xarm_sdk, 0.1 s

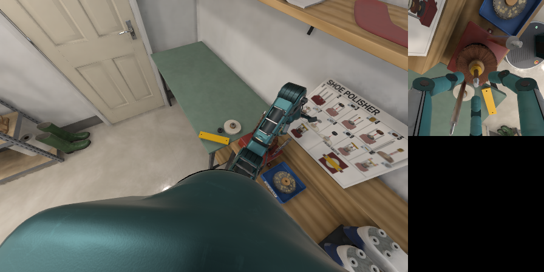R 547 -210 262, 1 0 -100, -70 72 -1, 47, tips 0 -32 152, 28 16 152, -28 16 152. Camera 95 19 800, 49 14 -86, 27 -96 0
arm.set_servo_cartesian([547.2, -210.5, 261.8, -179.6, 0.2, -135.9])
arm.set_gripper_position(272)
arm.move_thumb(0.0, -31.6, 152.0)
arm.move_index(27.6, 16.0, 152.3)
arm.move_middle(-28.1, 16.2, 152.5)

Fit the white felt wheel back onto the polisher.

arm.set_servo_cartesian([556.8, -197.1, 312.7, -180.2, 0.2, -132.7])
arm.set_gripper_position(280)
arm.move_thumb(0.0, -33.0, 152.0)
arm.move_index(28.4, 16.1, 152.2)
arm.move_middle(-28.6, 16.8, 152.4)
